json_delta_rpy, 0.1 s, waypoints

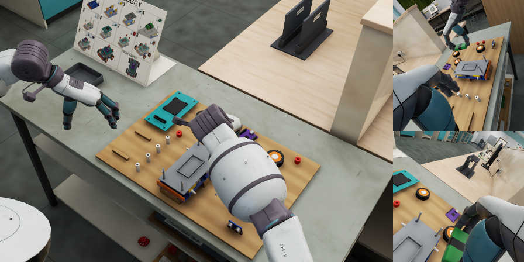R 833 -79 928, 2 2 -100, 99 12 2, 70, tips 21 12 153, 33 102 155, 9 103 154. L 638 260 985, 0 0 -100, -70 71 0, 113, tips 21 8 153, 33 -125 154, 9 -125 155. Base. Camera 111 -545 1905, 54 42 -72, 61 -79 0

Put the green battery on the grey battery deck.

{"right": {"position": {"x": -38.7, "y": 68.8, "z": -9.5}, "rotation": {"roll": -0.3, "pitch": 0.4, "yaw": -5.7}, "grip": 0.47, "thumb": {"thumb_x": 0.9, "thumb_y": 15.0, "thumb_z": -1.0}, "index": {"index_x": -0.7, "index_y": -7.8, "index_z": -0.3}, "middle": {"middle_x": -0.1, "middle_y": -7.7, "middle_z": -1.0}}, "left": {"position": {"x": -0.1, "y": -0.2, "z": -0.7}, "rotation": {"roll": 0.0, "pitch": -0.1, "yaw": 0.0}, "thumb": {"thumb_x": -0.1, "thumb_y": 0.0, "thumb_z": 0.0}, "index": {"index_x": 0.0, "index_y": -0.5, "index_z": 0.0}, "middle": {"middle_x": 0.0, "middle_y": 0.2, "middle_z": 0.0}}, "base": {"forward": 0.1, "left": -0.4, "turn_left": 0.0}}
